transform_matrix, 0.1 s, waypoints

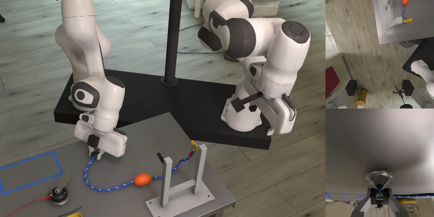R 524 -199 16, 44 -18 -88, 39 92 1, 11. L 628 311 384, 2 -7 -100, -89 -45 1, 80. Camera 1497 105 1170, -74 -6 -67, -13 99 6
right matrix: -0.808 0.388 0.443 0.524 0.343 0.922 -0.181 -0.199 -0.479 0.005 -0.878 0.016; gripper: 0.011
left matrix: 0.452 -0.892 0.021 0.628 -0.889 -0.453 -0.074 0.311 0.075 0.015 -0.997 0.384; gripper: 0.080

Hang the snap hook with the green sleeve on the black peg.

right matrix: -0.836 0.322 0.445 0.524 0.269 0.946 -0.180 -0.197 -0.479 -0.031 -0.877 0.031; gripper: 0.000
left matrix: 0.452 -0.892 0.021 0.627 -0.889 -0.452 -0.074 0.312 0.075 0.015 -0.997 0.384
